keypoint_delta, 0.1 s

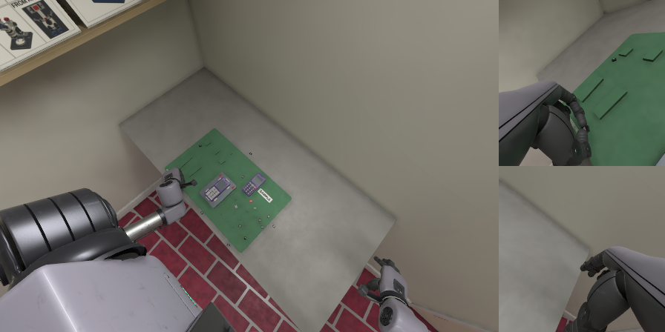R 415 758 -89, 0 100 0, 70 0 71, 96, tips 15 -12 123, 26 105 124, 5 106 125, -16 106 122, -40 102 103. L -302 845 273, 4 100 3, 49 0 -87, 0, tips 15 -36 109, 21 -53 110, 5 -44 68, -11 -40 60, -27 -38 55. Base. Head 45 68. Camera 889, 0 92 38, 100 0 0

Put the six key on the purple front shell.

R500500500t500500500i500500500m500500500r500500500 L530478489497500495505500499t501495498i500505497m500500497r500500498l500500498 B500500500
